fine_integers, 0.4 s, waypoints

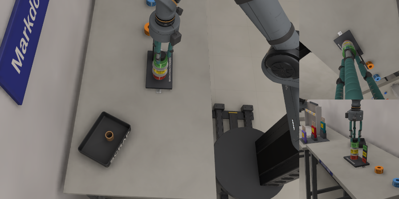R 550 -209 979, 1 0 -100, 98 17 1, 44. Camera 580 433 1902, 1 -44 -90, -100 -5 2
55015,-20913,97908,20157,24017,49,4416

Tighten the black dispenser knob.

55097,-20854,97929,14381,27875,49,2822
